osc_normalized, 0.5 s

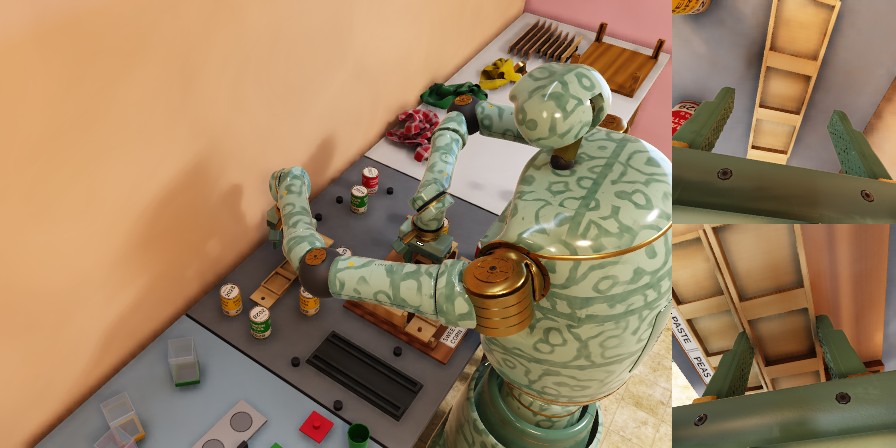R 340 -1 86, 0 0 -100, 100 -1 0, 56. L 623 111 65, 0 0 -100, 100 1 0, 85. Base. Camera -32 890 1142, 41 -59 -70, -82 -58 2

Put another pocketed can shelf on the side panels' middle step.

[0.000, 0.001, -0.003, 0.000, 0.000, 0.000, -0.28, 0.000, 0.000, 0.000, 0.000, 0.000, 0.000, -0.54, 0.000, 0.000, 0.000]
